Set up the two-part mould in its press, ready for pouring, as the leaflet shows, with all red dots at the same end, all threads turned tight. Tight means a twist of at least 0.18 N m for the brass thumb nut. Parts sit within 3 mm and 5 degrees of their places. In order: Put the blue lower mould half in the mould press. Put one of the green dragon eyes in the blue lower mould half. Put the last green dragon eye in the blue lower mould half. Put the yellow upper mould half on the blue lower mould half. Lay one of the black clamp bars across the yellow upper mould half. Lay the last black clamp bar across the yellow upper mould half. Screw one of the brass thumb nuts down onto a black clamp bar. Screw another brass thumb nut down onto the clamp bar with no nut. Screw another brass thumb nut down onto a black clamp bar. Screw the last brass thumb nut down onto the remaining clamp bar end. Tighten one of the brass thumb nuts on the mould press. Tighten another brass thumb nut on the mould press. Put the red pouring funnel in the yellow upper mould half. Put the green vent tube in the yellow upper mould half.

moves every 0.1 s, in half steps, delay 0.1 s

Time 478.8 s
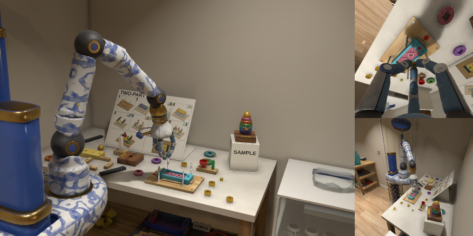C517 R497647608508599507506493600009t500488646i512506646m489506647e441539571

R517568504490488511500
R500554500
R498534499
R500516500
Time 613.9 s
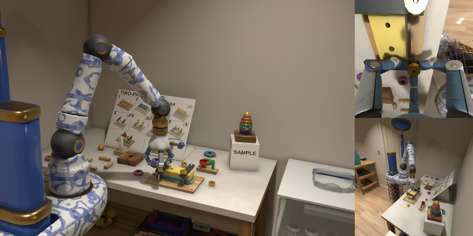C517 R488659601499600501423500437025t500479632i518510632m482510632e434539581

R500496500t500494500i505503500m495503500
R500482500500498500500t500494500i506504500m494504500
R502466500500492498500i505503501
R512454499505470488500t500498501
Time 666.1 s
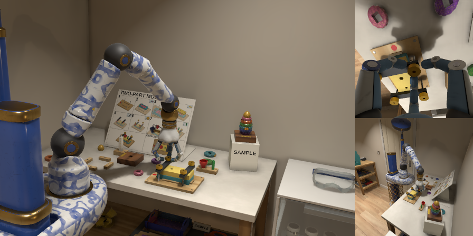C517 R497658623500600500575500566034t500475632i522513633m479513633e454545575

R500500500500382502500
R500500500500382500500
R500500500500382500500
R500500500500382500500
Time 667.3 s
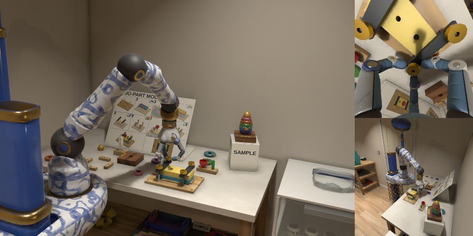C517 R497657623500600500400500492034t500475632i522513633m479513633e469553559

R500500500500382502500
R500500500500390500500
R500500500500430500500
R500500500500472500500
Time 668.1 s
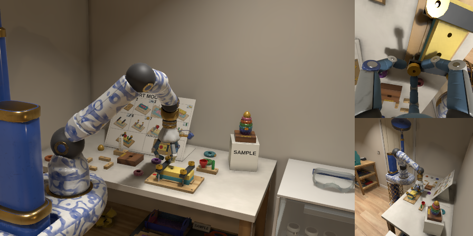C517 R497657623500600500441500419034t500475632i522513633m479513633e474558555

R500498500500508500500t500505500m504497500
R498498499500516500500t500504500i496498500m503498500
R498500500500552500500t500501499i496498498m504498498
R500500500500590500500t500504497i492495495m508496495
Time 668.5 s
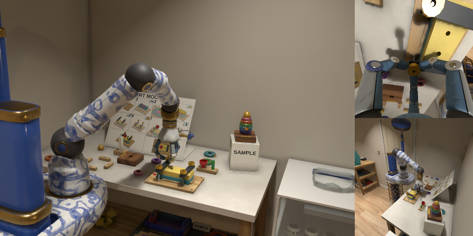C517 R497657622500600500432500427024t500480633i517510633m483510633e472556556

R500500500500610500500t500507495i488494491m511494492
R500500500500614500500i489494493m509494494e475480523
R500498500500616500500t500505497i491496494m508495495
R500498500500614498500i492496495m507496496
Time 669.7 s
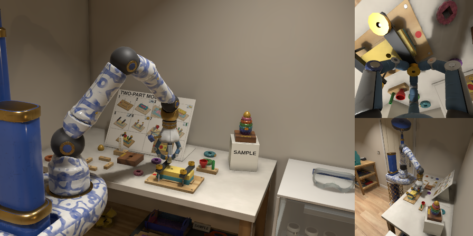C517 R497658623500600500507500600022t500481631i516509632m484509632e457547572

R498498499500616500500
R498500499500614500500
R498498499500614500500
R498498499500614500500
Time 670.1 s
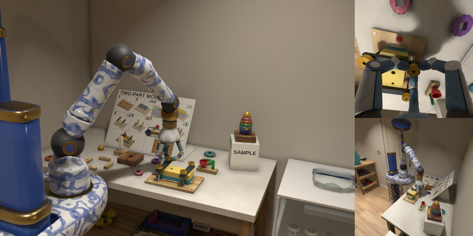C517 R497658622500600500585500553022t500481631i516510632m484510632e453545576

R498498500500614500500i494496496
R498498500500614500500e487500515
R498500500500614500500
R498500500500614500500
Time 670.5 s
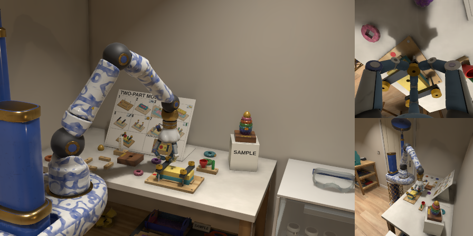C517 R497658622499600500599501483022t500481631i517509632m484509632e450545580

R498498500500614500500
R498498500500616500500
R498500500500614500500m505495496
R498500500498614500500
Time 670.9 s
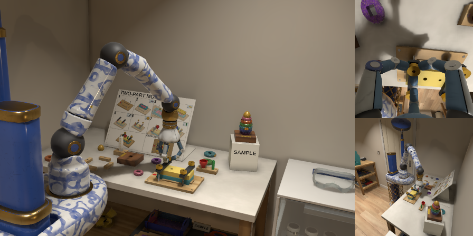C517 R497658622499600501553501415022t500481631i517509632m484509632e447545584

R498498500498614500500m505496497e487500515
R498498500500614498500
R500498500500614498500m505496497
R500498500500606500500
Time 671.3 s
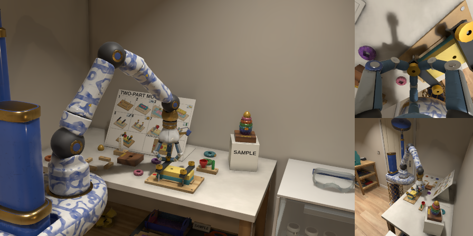C517 R497658622499600501473501404022t500480631i517509632m484509632e444545588

R500498500500568500500
R500498500500526500500
Ri495497497m504497498
Rt500502499i496498497m502498498
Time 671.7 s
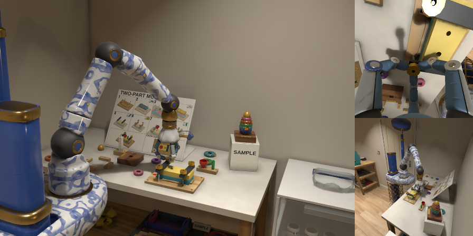C517 R497658622499600501437500422022t500480632i517509632m483509632e443546590

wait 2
Rm503497498
Rt500502499i497498498m502498498
R500498500500498500500t500501500i499500500m501500500
R500498500500490500500t500499500i501500500m499500500
R500498500500468500500t500498500i501501500m499501500
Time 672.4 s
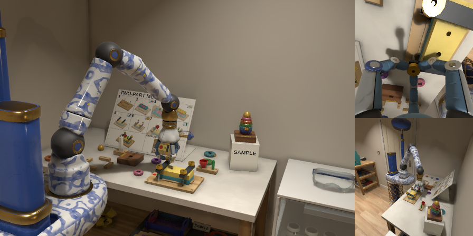C517 R497658622499600501440500420024t500479632i517510633m483509632e443546590

R500500500500442500500t500498500i502501500m498501500
R500500500500412500500t500497500i502501500m498502500
R500500500500392500500i503501500m497502500
R500500500500382500500
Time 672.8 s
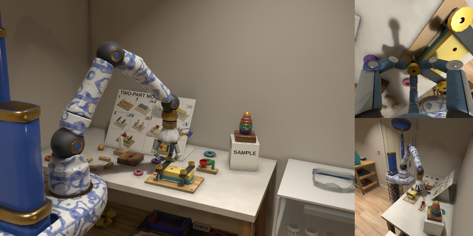C517 R497658622499600501494501400029t500476632i520511633m480511632e445545587

R500500500500382500500t500499500i502501500e519498477
R500500500500380500500i501501500m499501500
R500500498500382500500
R500500500500382500500
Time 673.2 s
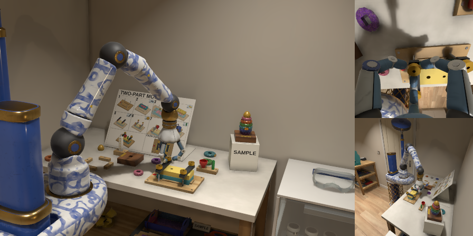C517 R497658622500600500573500431033t500475632i521512633m479512632e448545582

R500500500500382502500
R500500500500380502500
R500500500500380500500
R500500500500382500500e521504474
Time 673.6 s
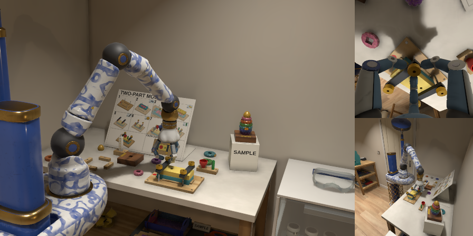C517 R497658622500600500599500511033t500475632i521512633m479512632e451545579

R500500500500382502500
R502498500500380502500
R500498500500380500500
R498500500500382500500
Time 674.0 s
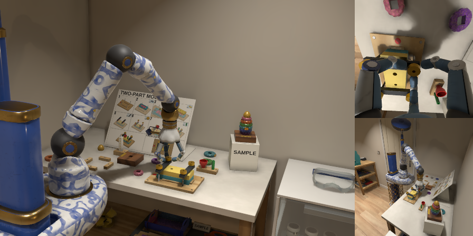C517 R497658623500600500555500583033t500475632i521512633m479512632e455546574

R498500500500382500500
R500500500500380502500
R500500500500380502500
R502500500500382500500e526510473
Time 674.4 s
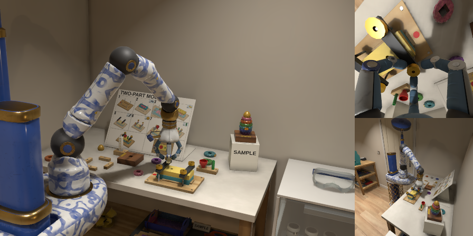C517 R497658623500600500472500596033t500475632i521512633m479512632e459548569

R500500500500382500500
R500500500500380500500
R500500500500380500500
R498500500500382500500
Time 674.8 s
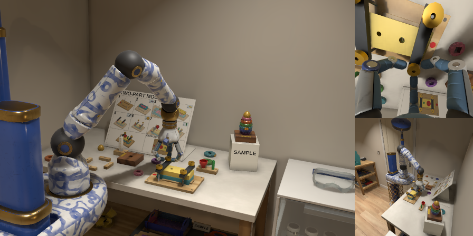C517 R497658623500600500405500530033t500475632i521512633m479512632e465550564

R500500500500382502500e529520468
R500500500500382502500
R500500498502380500500
R498500499502380500500
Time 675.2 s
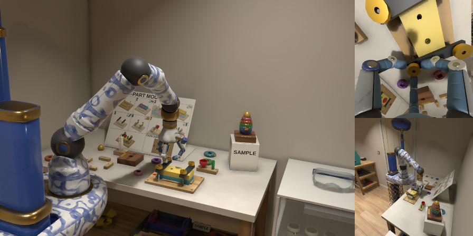C517 R497658622500600500410500456033t500475632i521512633m479512632e471555558

R500500500500396500500
R502500500500440500500
R500500500500480500500
hold
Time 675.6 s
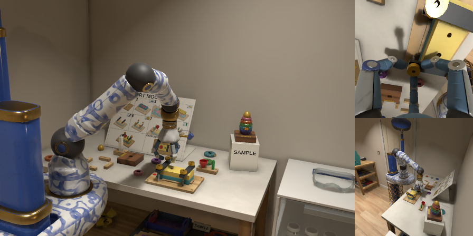C517 R497658622500600500442500419033t500475632i521512633m479512632e474558554

hold
Rt500504500i496498500m503498500
R500498500500504500500t500505500m504498500
R500498500500508500500i496498500e503504497
R500500500500516500500t500499500i499500499m501500500e500502500
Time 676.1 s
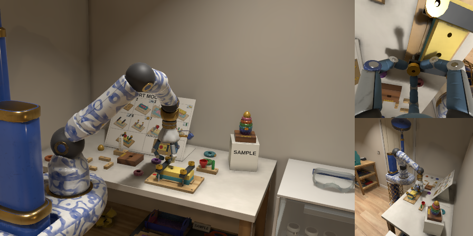C517 R497657622500600500440500420026t500479632i518510633m481511632e474558554

R500500500500552500500t500501499i497498498m503498498
R500500500500592500500t500503498i494496496m506497496
R498500500500610500500i495497497m505497497
R500500500500614500500t500504498i494497497
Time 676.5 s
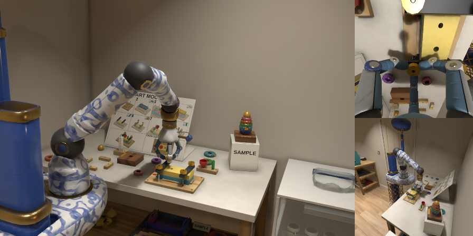C517 R497658622500600500410500456022t500480631i517508631m484510631e470554558

R500498502500614500500t500504498i493498496m505496497
R500498500500616500500t500505497i492498495m506495496
R500498500500616500500t500506497i491497495m507495496
R500500500498614500500t500507496i490496494m508494494
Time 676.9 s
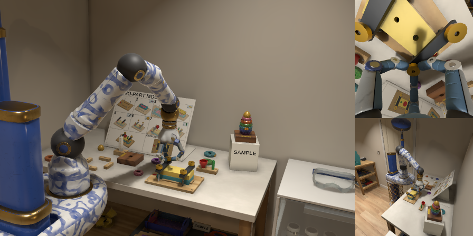C517 R497658622500600501407500537021t500480631i516508631m484510631e464550564

R500498500498614500500m508494495e481490523
R500498500500614500500t500506497i491496495
R500498500500614500500m508495495
R500498500498614500500t500505497i492496495
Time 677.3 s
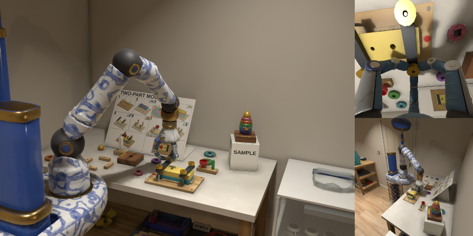C517 R497658623500600501465499594021t500481631i515509631m484510631e460548569

R500498498498616500500m507495495
R500498498500616498500i492497495m507495496
R500498498500614498500t500504497m506495496
R500498498500614500500i493497496
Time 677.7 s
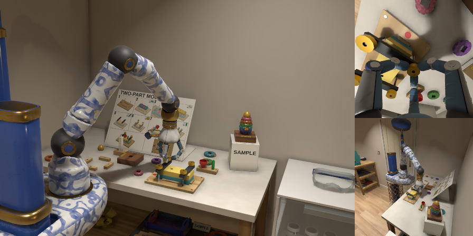C517 R497658623500600500547500588021t500481631i516509631m484510631e455546574

R500500498500614500500t500504498e487496515
R500498498500614500500
R498498499500614500500
R498500499500616500500
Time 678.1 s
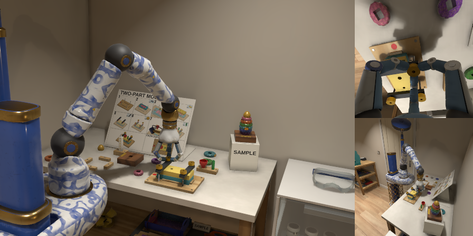C517 R497658623499600500597501525021t500481631i516509631m484510631e452545578

R498500499500616500500
R498498499500614500500i493497496
R498498499500614500500m505495497
R498500499498614500500e487500515
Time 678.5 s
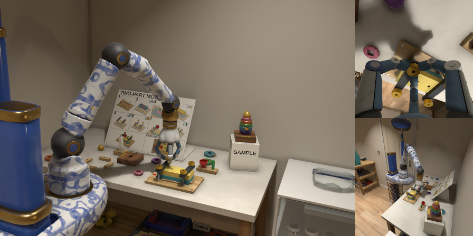C517 R497658622499600501583501444021t500481631i516509631m484510631e448545583

R498500500498614500500
R498500500500614498500
R498498500500614498500
R498498500500614500500
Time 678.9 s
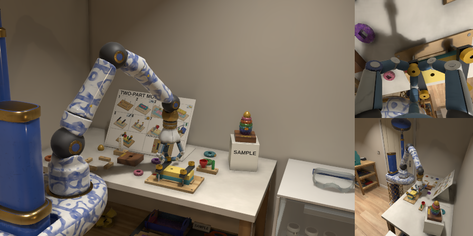C517 R497658622499600501514501401021t500481631i516509631m484510631e445545586

R498500500500614500500
R498498500498606500500e487502515
R498498500498568500500
R498498500500526500500
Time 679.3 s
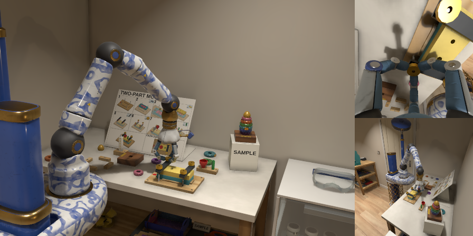C517 R497658622499600501440500420021t500481631i516509631m484509631e443546590

hold
R498498500500500500500
Rt500503498i495499497m503497498
R498498500500498500500t500501499i498499499m501499499
R498498500500492500500t500499500i501500500m499500500
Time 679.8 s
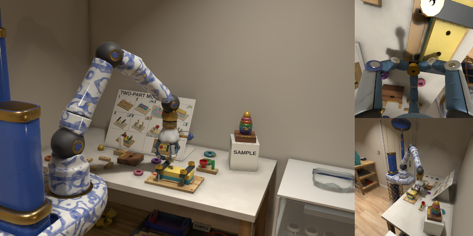C517 R497658622499600501436500423022t500480632i516509631m484509631e443546590

R500500500500470500500t500499500i501501500m499501500
R500500500500446500500t500498500i501501500m498501500
R500500500500418500500t500498500i501501500m498501500
R500500500500398500500t500497500i503501500m497502500
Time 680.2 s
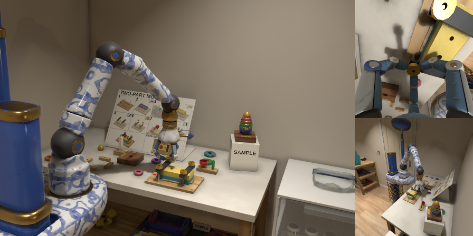C517 R497658622499600501460500409026t500478632i518510632m482510632e444546588

R500500500500388500500i502501499m498501500
R500500500500386500500
R500500500500384500500i501501500m499501500
R500500500502384500500i501501501m499501501
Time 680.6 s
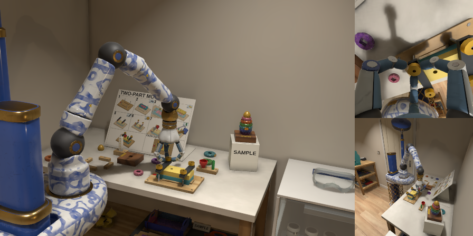C517 R497658622499600500539500408031t500476632i520511631m480512632e447545584

R500500500502386500500t500500501i501501501m499501501
R500500500500386500500e521500476
R500500500500386500500
R502498500500386502500m499500500
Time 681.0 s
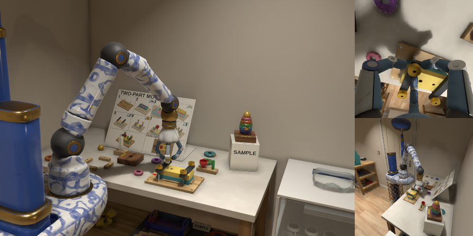C517 R497658623500600500595500468032t500475633i521512632m479512632e451545580

R500498500500386502500
R500500500500386500500
R500500500500386500500
R500500500500386500500
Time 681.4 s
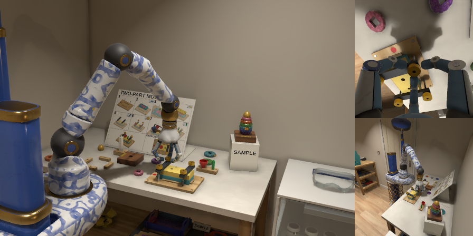C517 R497658622500600500587500549033t500475633i521512632m478512632e454546576

R500500500500386500500
R500500500500386500500
R500500500500386502500e522508474
R500500500500386502500
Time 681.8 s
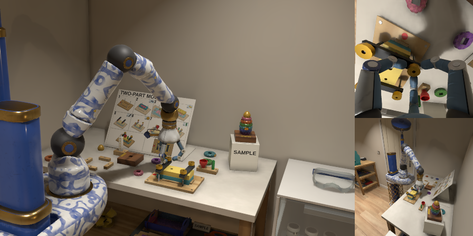C517 R497658623500600500512500599033t500475633i521512632m478512632e458547572

R500500500500386500500
R500500500500386500500
R500500500500386500500e524512473
R500498498500386500500
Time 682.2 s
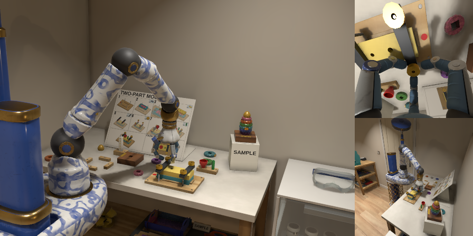C517 R497658623500600500442500582033t500475633i521512632m478512632e462549566

R500500500500386500500
R498500500500384500500
R500500500500386500500
R500500500500394500500e528520471
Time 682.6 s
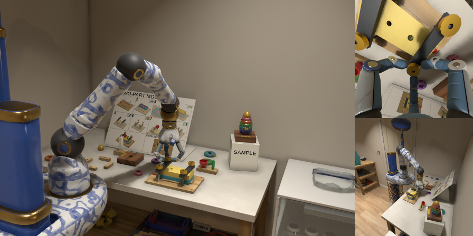C517 R497658622500600500400500501033t500475633i521512632m478512632e467552561

R500500500500432500500
R500500500500474502500
hold
hold
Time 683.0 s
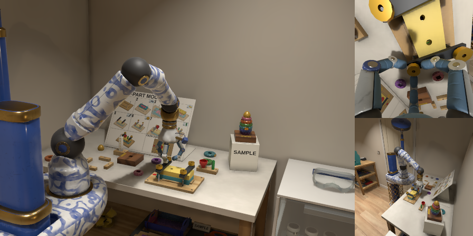C517 R497658622500600500404500471033t500475633i521512632m478512632e470554558

R500500500500502500500t500503500i498499500m502499500
R500500500500504500500t500505500i496498500m504498500
R500500500500508500500t500505500
R500500500500516500500t500504500i496498500m504498500
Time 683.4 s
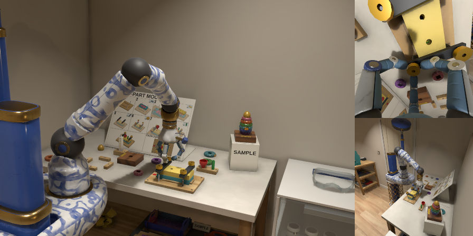C517 R497658622500600500404500473027t500479633i519511632m481511632e470554559

R500500500500554498500t500498500i496498501m504498500
R498500500500594498500i501500500m504498500
R498498500500616500500t500505496i493496495m507496495
R502498500500620500500t500514492i485492488m513491489
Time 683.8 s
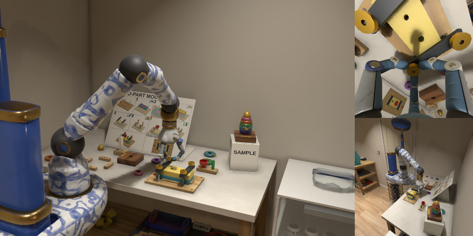C517 R497658623500600500402500520024t500478633i517510633m484510633e465551563

R502500500500620500500t500518489i480489484m518488484
R500498498500618500500
R500498500500618500500i483489486
R500498500500620500500t500514491i483489487
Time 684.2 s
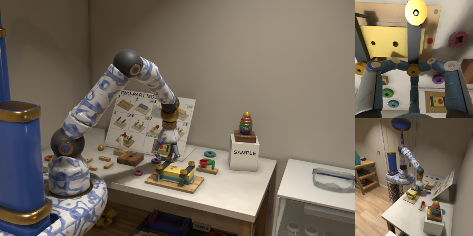C517 R497658623500600500462499593019t500482631i514509631m485510631e460548569

R500496498500620500500m517487486e480492519
R500498498500620500500
R500498498498620500500t500513492i484489488m516488487
R500498498498616500500i485489488m515488487
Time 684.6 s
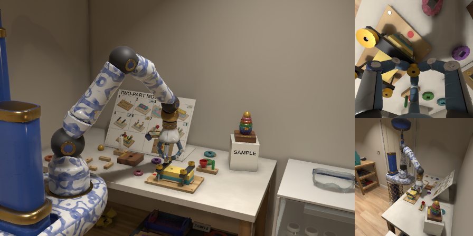C517 R497658623500600501538500593019t500482632i515509631m485510631e456546574

R498498499500608500500t500512492
R498498499500600498500i485490489m514488488
R498498499500582500500
R498498499500568500500
